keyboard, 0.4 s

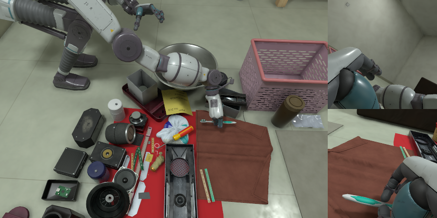R 303 950 578, 33 94 -12, -20 -6 -98, 0, tips 24 44 133, 27 72 135, 9 56 79. L -85 644 1015, 7 17 -98, -92 40 0, 119, tips 21 13 152, 30 -130 154, 6 -130 154. Camera 992, 0 82 57, 100 0 0

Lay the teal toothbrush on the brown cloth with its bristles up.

R> f17 s1
